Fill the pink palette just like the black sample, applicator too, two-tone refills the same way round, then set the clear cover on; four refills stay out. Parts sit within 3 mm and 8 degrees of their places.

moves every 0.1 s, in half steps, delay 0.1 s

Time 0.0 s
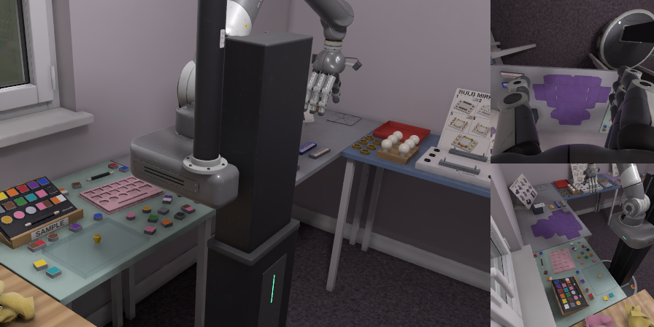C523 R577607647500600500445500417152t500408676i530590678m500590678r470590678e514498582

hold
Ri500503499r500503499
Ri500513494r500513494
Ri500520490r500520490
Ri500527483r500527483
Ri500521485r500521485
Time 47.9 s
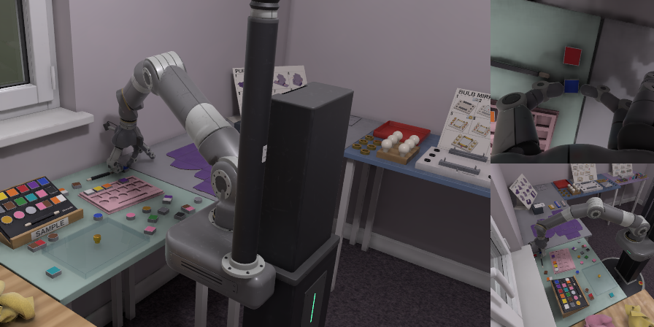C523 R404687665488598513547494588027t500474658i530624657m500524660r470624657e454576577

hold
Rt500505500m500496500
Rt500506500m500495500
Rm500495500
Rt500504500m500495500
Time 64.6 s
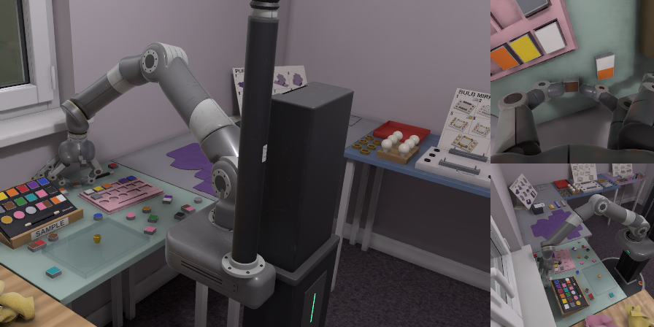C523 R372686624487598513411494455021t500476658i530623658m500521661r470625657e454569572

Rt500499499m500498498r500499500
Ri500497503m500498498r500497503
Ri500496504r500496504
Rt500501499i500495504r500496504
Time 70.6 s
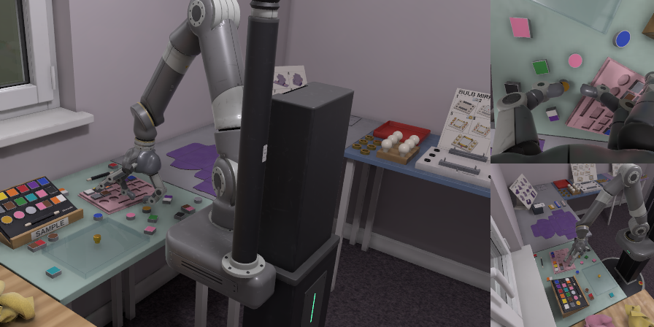C523 R434678586490599496404491527027t500474658i530624657m500524661r470625657e487533548

R553508465483474504500
R541510472489482503500
R529508480493490500500
R513506491
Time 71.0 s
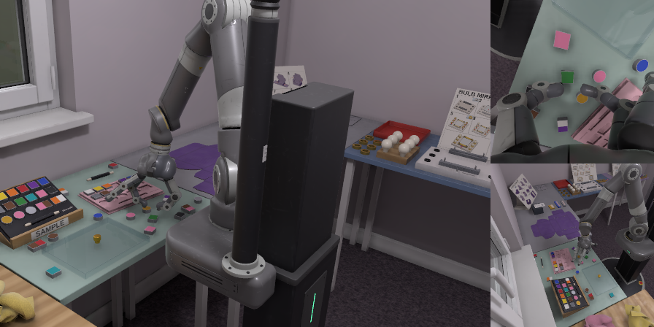C523 R445680579489598485401491511027t500474658i530624657m500524661r470625657e494532550

R504502498
hold
hold
R500508500e503506514
R499516497
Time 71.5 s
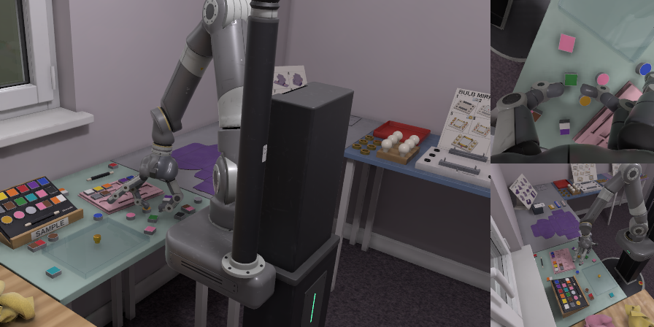C523 R446680578489598484401491511027t500474658i530624657m500524661r470625657e495532550

R500522496
R499522494
R498518496
R498512499500500500500
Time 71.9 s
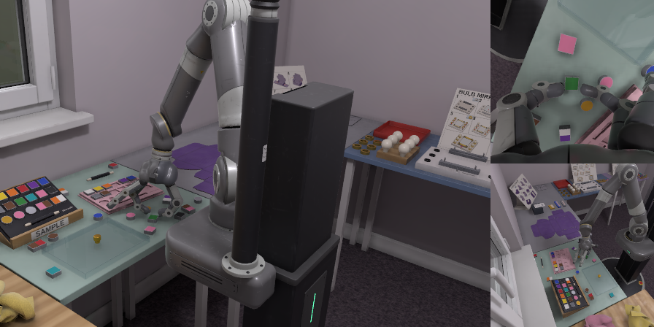C523 R446685577490598484401491511027t500474658i530624657m500524661r470625657e494534554

R500506500
hold
hold
Rt500505500m500494499
hold
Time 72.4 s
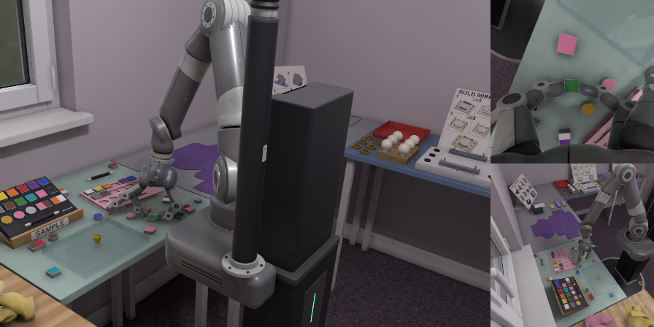C523 R445687577490598484401491511027t500474658i530624657m500524661r470625657e494535556

Rm500495500
Rt500499500m500499500
Ri500498502m500498499r500498502
Ri500497503r500496503
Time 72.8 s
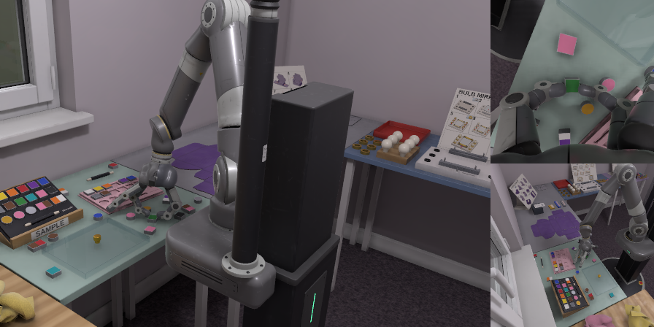C523 R445686577490598484401491511019t500477658i530624657m500520661r470625657e494535556

Rt500501499i500496503m500498499r500496504
Ri500496504r500496503
Ri500497503r500497502
Rt500501500i500497502
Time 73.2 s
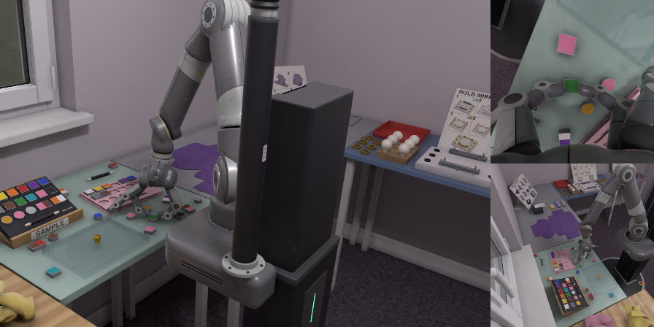C523 R445687577490598484401491511019t500476658i530621660m500519660r470620661e494535556

Ri500499500
R500498500i500499500
R500496500
R502490501
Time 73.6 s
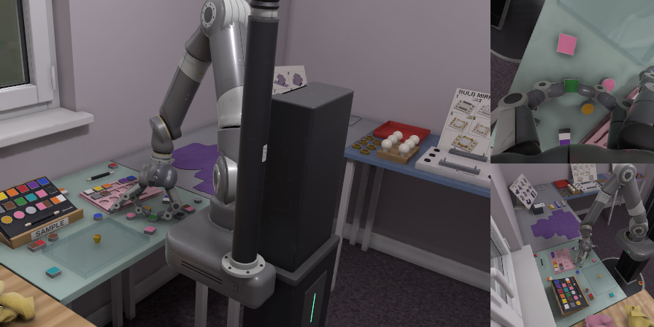C523 R445686577490598484401491511019t500476658i530618662m500519660r470618662e494535556

R501478503
R487474518500504500500
R460476541500514500500
R441484560498522499500
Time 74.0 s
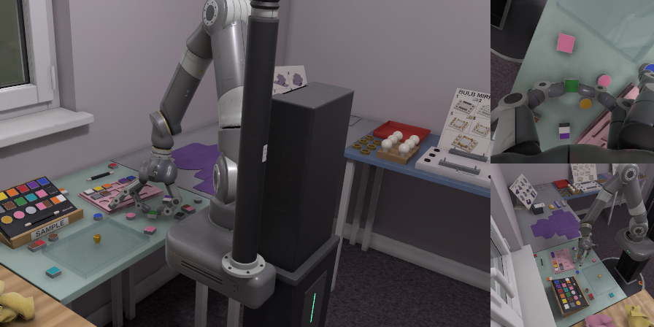C523 R444682579489598484401491512019t500476658i530617662m500519660r470618662e495533553

R431488568500528500500
R429490569500534500500
R430494570500536500500
R429496571502534501500
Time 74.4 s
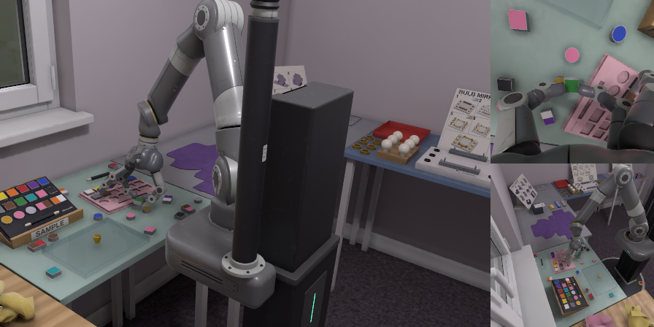C523 R430679593487598486406492533019t500476658i530617662m500519660r470618662e488538559

R428498570502534501500
R430502567502532501500
R434506565502530501500
R447506554502522501500
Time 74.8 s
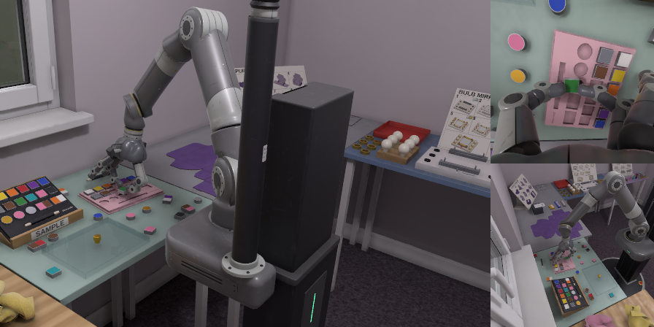C523 R415679608484598489417493556019t500476658i530617662m500519660r470618662e479545565

R466508535502512501500
R483506520
hold
hold
